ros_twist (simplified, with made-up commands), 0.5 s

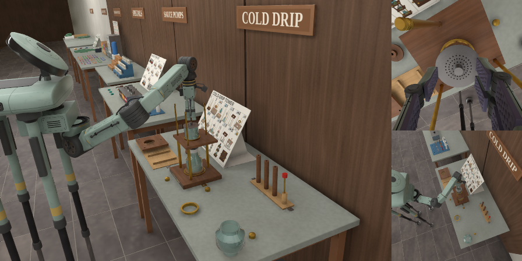R 760 58 334, 1 -1 -100, -22 -98 0, 50. Base. Camera 618 -1423 854, 10 92 -38, 99 -13 -7

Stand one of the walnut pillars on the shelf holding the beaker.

twist: {linear: {x: 0.000, y: 0.000, z: 0.000}, angular: {x: 0.00, y: 0.00, z: 0.00}}
gripper: {position: 0.050}
cmd_vel: {linear: {x: 0.028, y: -0.143}, angular: {z: 0.158}}
